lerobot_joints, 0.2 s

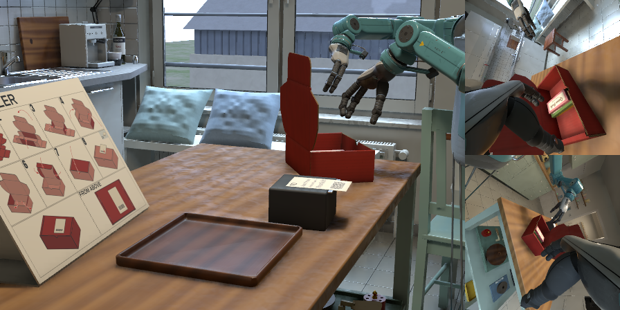R joints 92 91 -82 120 115 -48 -66, 439 -325 1023, 43 2 -90, 19 98 11, 84, tips 15 -3 125, 21 96 125, 4 96 125. L joints 74 39 -61 120 59 -72 -4, 492 82 1004, 36 11 -93, -32 95 -2, 83, tips 15 3 124, 21 -96 126, 4 -96 125. Torso joints 286. Base. Camera 1079 1603 1253, -18 -96 -21, -98 18 0
{"right_j1.pos": 92.4, "right_j2.pos": 91.4, "right_j3.pos": -82.3, "right_j4.pos": 120.4, "right_j5.pos": 115.3, "right_j6.pos": -47.9, "right_j7.pos": -66.3, "right_grip.pos": 87, "right_thumb_x.pos": 14.8, "right_thumb_y.pos": -2.8, "right_thumb_z.pos": 124.6, "right_index_x.pos": 21.3, "right_index_y.pos": 95.7, "right_index_z.pos": 125.1, "right_middle_x.pos": 4.1, "right_middle_y.pos": 96.3, "right_middle_z.pos": 125.2, "left_j1.pos": 74.5, "left_j2.pos": 39.1, "left_j3.pos": -61.2, "left_j4.pos": 120.3, "left_j5.pos": 59.3, "left_j6.pos": -72.4, "left_j7.pos": -4.2, "left_grip.pos": 87, "left_thumb_x.pos": 14.7, "left_thumb_y.pos": 2.6, "left_thumb_z.pos": 124.3, "left_index_x.pos": 21.5, "left_index_y.pos": -95.7, "left_index_z.pos": 125.7, "left_middle_x.pos": 3.8, "left_middle_y.pos": -95.9, "left_middle_z.pos": 125.1, "t1.pos": 286.2, "forward.pos": 0.0, "left.pos": 0.0, "turn_left.pos": 0.0}

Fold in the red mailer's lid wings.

{"right_j1.pos": 91.4, "right_j2.pos": 87.0, "right_j3.pos": -82.4, "right_j4.pos": 118.7, "right_j5.pos": 116.9, "right_j6.pos": -45.6, "right_j7.pos": -73.7, "right_grip.pos": 87, "right_thumb_x.pos": 14.9, "right_thumb_y.pos": -2.7, "right_thumb_z.pos": 124.7, "right_index_x.pos": 21.2, "right_index_y.pos": 96.0, "right_index_z.pos": 126.0, "right_middle_x.pos": 4.2, "right_middle_y.pos": 96.5, "right_middle_z.pos": 125.2, "left_j1.pos": 72.8, "left_j2.pos": 46.2, "left_j3.pos": -59.3, "left_j4.pos": 119.0, "left_j5.pos": 66.2, "left_j6.pos": -65.0, "left_j7.pos": -20.2, "left_grip.pos": 87, "left_thumb_x.pos": 14.8, "left_thumb_y.pos": 2.5, "left_thumb_z.pos": 124.4, "left_index_x.pos": 21.4, "left_index_y.pos": -95.9, "left_index_z.pos": 125.7, "left_middle_x.pos": 3.9, "left_middle_y.pos": -96.1, "left_middle_z.pos": 125.1, "t1.pos": 286.2, "forward.pos": 0.0, "left.pos": 0.1, "turn_left.pos": 0.0}
